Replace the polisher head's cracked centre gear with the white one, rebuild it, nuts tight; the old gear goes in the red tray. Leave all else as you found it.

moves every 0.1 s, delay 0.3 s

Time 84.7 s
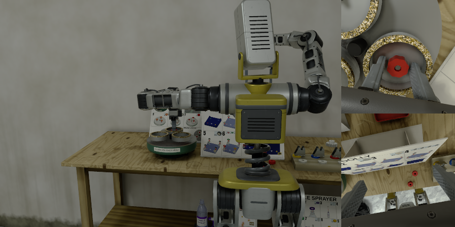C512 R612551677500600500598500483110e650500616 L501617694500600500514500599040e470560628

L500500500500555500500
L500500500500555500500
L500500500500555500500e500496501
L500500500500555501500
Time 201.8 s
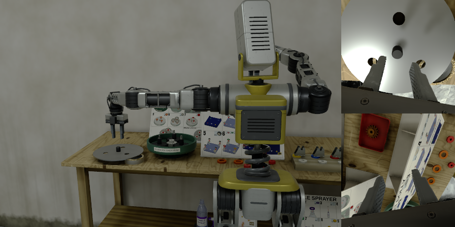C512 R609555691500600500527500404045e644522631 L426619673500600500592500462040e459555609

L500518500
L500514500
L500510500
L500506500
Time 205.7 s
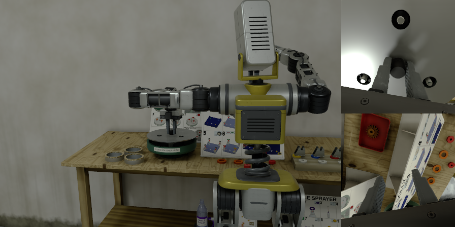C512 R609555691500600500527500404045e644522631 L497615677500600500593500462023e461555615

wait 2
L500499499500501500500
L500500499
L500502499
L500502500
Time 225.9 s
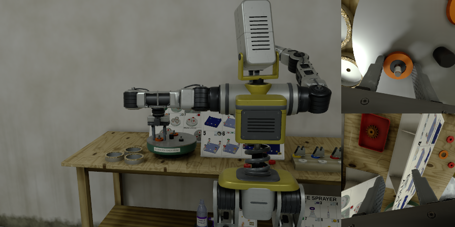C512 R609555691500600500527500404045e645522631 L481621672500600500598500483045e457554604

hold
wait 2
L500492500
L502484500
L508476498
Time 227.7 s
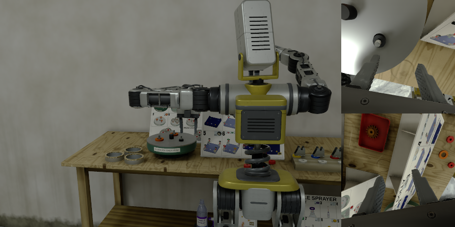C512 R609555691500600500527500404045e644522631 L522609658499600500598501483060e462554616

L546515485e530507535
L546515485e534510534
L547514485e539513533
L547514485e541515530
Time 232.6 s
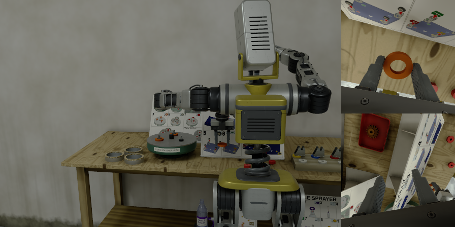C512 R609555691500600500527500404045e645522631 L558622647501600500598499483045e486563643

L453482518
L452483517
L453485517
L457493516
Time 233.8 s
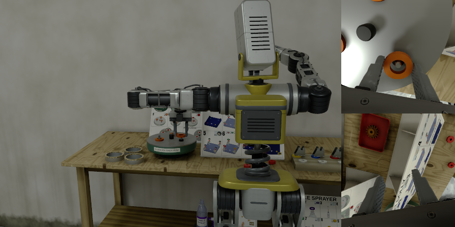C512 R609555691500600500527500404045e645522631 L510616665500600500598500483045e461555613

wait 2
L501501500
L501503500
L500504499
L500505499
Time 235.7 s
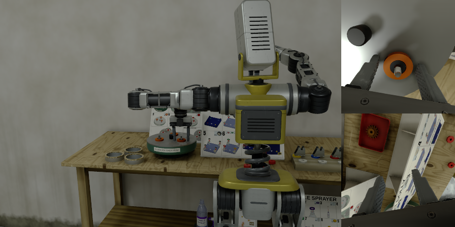C512 R609555691500600500527500404045e645522631 L510621665500600500598500483060e461556613

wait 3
L498492500
L495484499500499500540
L487478498500496500540
L478475496500494500540
L467479494500493500517
L459487492500492500500
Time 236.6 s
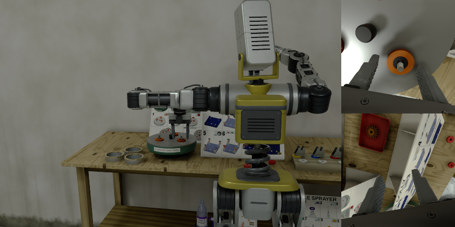C512 R609555691500600500527500404045e645522631 L508617665500600500599500484078e460556612

L453495491500491500500
L451502490499490500500
L451507490499490500500e495497473
L451509490500490501500e496499476
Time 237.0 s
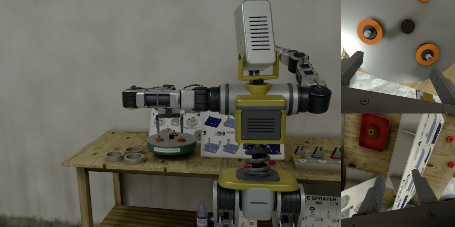C512 R609555691500600500527500404045e645522631 L496609663500600500600500494110e457553602

L451509491500491501500e498500479
L451510491500491500500
L454514491500490500500
L459518492500490501500
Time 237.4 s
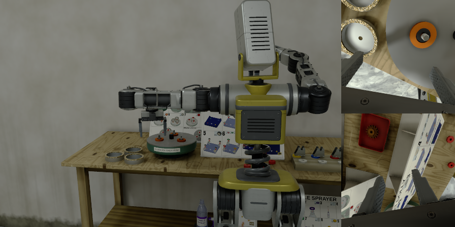C512 R609555691500600500527500404045e644522631 L471612658500600500599500511110e454551589

L470527494500491501500
L481534497500491501500
L491533499500493501500
L497526500501495500500
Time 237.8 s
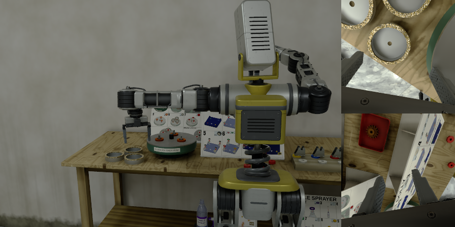C512 R609555691500600500527500404045e644522631 L452619655500600500597500525110e454550584

L500514500
hold
hold
hold
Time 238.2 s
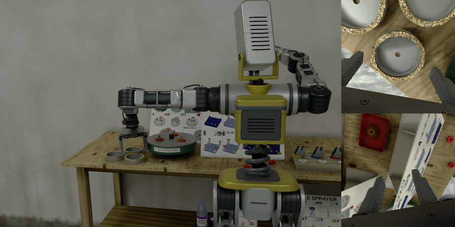C512 R609555691500600500527500404045e644522631 L448632654500600500594500534110e454551587

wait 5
L500503500
L500507500
L500512500
L500515500
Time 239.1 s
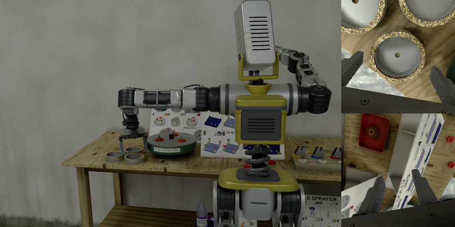C512 R609555691500600500527500404045e644522631 L449632654500600500594500534110e454551587

L500515500
L500515500
L500512500
L500509499
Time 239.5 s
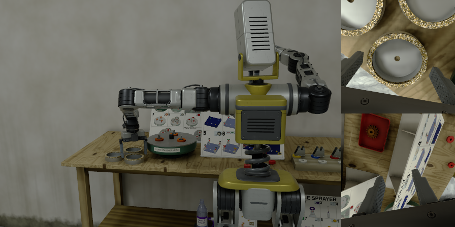C512 R609555691500600500527500404045e644522631 L449637654500600500594500534110e454551589

hold
L500501500
hold
hold
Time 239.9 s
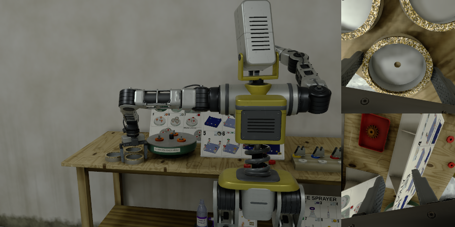C512 R609555691500600500527500404045e644522631 L449642654500600500594500534110e455552591

L500500500500500500460
L500500500500500500460
L500500500500500500460
L500500500500500500490
L500500500500500500490
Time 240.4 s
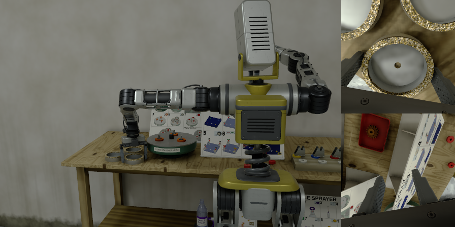C512 R609555691500600500527500404045e644522631 L449642654500600500594500534099e455552591

L500500500500500500490
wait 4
L500494500
L500487500
L500475501500502500500
L501464500500504500500
L503457501500506500500e498500485
L506455502500508500500
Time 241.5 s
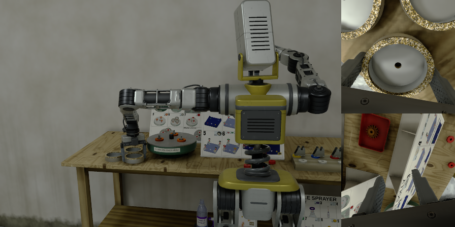C512 R609556691500600500527500404045e644522631 L449640654500600500594500534100e455552590

L516459503500509500500
L526465505500509500500
L536472507500509500500
L542478509500509500500
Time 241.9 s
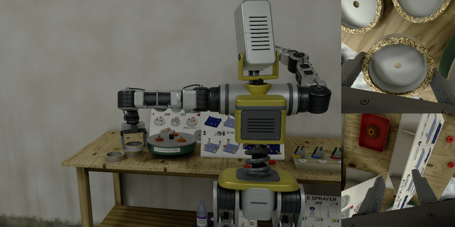C512 R609555691500600500527500404045e644522631 L450623655500600500597500525100e454551584

L546483509500509500500
L548487509499509500500
L549490510499509500500
L549492510500509499500
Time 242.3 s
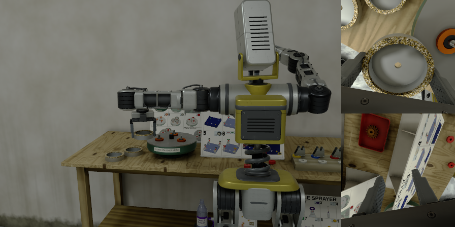C512 R609555691500600500527500404045e644522631 L464610657500600500599500512100e454551586

L549493509500509499500
L548494509500509499500
L545498509500508500500
L540502508500507500500
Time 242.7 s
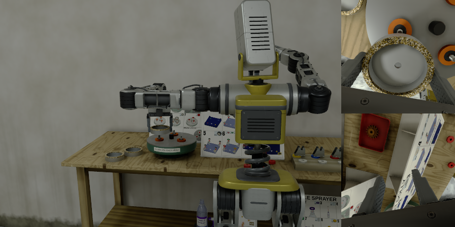C512 R609556691500600500527500404045e644522631 L486606661500600500600500498100e455552596

L529509505500505500500
L518515503500503499500
L508515501
L502510500
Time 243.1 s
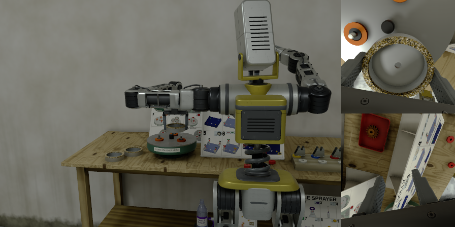C512 R609556691500600500527500404045e644522631 L505606665499600499599500486100e459554610

L500504500501500500500
hold
hold
hold
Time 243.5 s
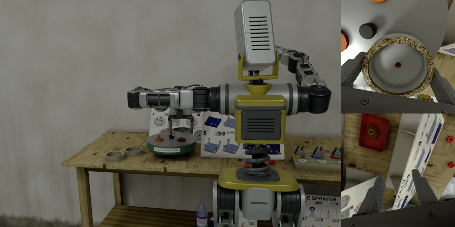C512 R609555691500600500527500404045e644522631 L510612666500600499599500483100e461555613

L500499500
L500500499
L500502499e499497500
L500504500e500497501
L500503500
L500503500
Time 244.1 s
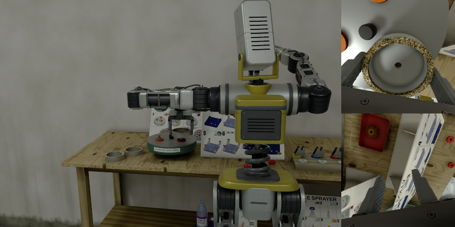C512 R609556691500600500527500404045e644522631 L510613666500600500599500483100e460555613

L500503500
L500504500
L500504500
L500504500
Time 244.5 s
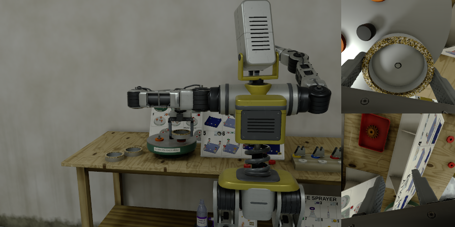C512 R609556691500600500527500404045e644522631 L510615665500600500599500483100e460555613

L500503500
L500503500
hold
hold
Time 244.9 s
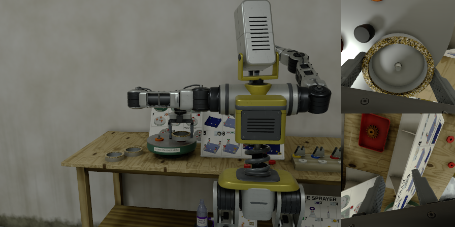C512 R609555691500600500527500404045e644522631 L510617666500600500599500483100e461555613

hold
L500501500500500500510
hold
hold
hold
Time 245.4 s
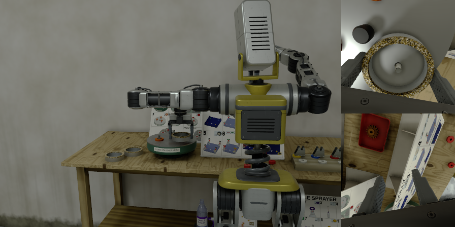C512 R609555691500600500527500404045e644522631 L510618666500600500599500483100e461555613

hold
hold
L500493499
L500485500
L496478501500502500500
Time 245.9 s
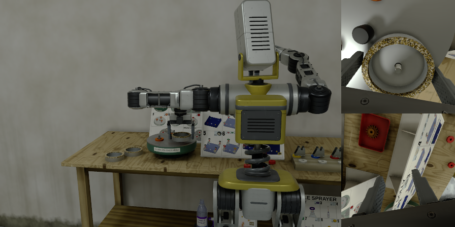C512 R609555691500600500527500404045e644522631 L510618666500600500599500483110e461555613

L490476503500503500500
L477481506500506500500
L466489509499508500500
L457495511500509500500
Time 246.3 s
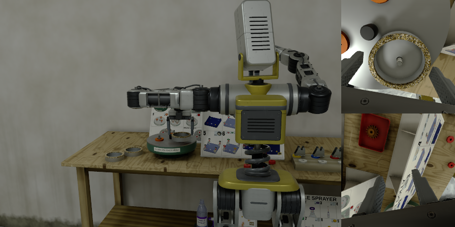C512 R609555691500600500527500404045e644522631 L509611666500600500598500481110e460554612

L452499512500510500500
L451501513500511501500
L451502513500511501500
L451503513500510501500
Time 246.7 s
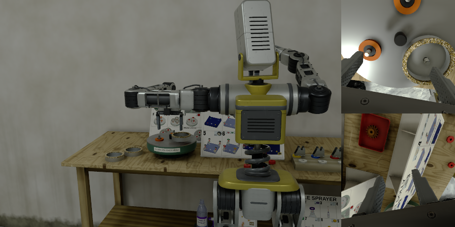C512 R609555691500600500527500404045e644522631 L493607670501600500595499470110e458553607

L451504513500510500500
L452508513500511500500
L454513513501511501500
L458520512501511501500
